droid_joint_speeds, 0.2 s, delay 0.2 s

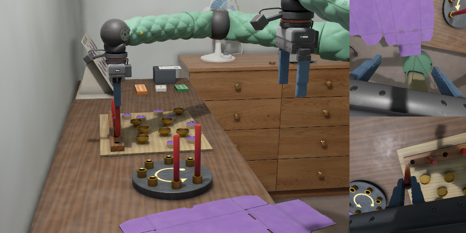R joints 97 36 -93 83 -85 90 -137, 905 -190 171, 0 0 -100, 7 -100 0, 14. L joints 109 67 -82 133 113 -103 68, 517 293 324, 0 0 -100, 0 -100 0, 110. Torso joints 575. Base. Camera 843 1270 548, -8 -96 -28, -100 8 0

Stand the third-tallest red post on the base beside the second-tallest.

[0.06, -0.22, -0.03, 0.10, 0.07, -0.02, 0.32, 0.94, 0.00, 0.00, 0.00, 0.00, 0.00, 0.00, 0.01, 0.00, 0.001, 0.000, 0.000, 0.00]
